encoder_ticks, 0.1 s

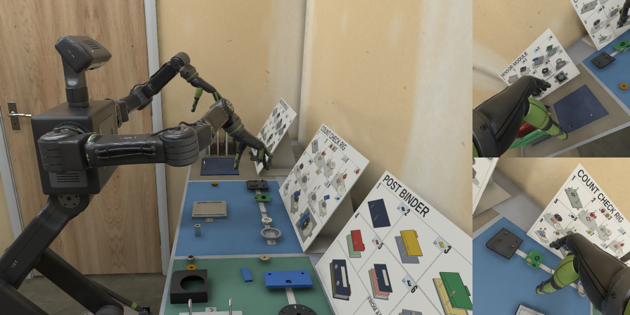R joints 94 11 -84 81 -122 85 -109, 571 27 134, -1 0 -100, 100 0 -1, 91, tips 15 -7 124, 23 97 127, 6 101 125, -10 40 66, -22 39 60. L joints 96 81 -57 113 86 -93 31, 414 384 263, 1 0 -100, -100 0 -1, 96, tips 15 12 123, 21 -106 124, 4 -106 125, -13 -107 122, -28 -104 102. Torso joints 372. Base. Camera 446 -1166 565, 6 95 -32, 100 -6 1
3116,2168,1094,2975,662,3017,802,91,15,-7,124,23,97,127,6,101,125,-10,40,66,-22,39,60,3135,2966,1400,3334,3025,988,2398,96,15,12,123,21,-106,124,4,-106,125,-13,-107,122,-28,-104,102,372,0,0,2048

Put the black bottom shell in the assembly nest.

3091,2073,1069,2857,633,2971,802,92,15,-7,124,23,102,125,6,101,125,-10,40,66,-21,39,60,3135,2965,1400,3335,3025,988,2399,96,15,12,123,21,-106,124,4,-106,125,-13,-107,122,-28,-104,102,372,0,0,2048
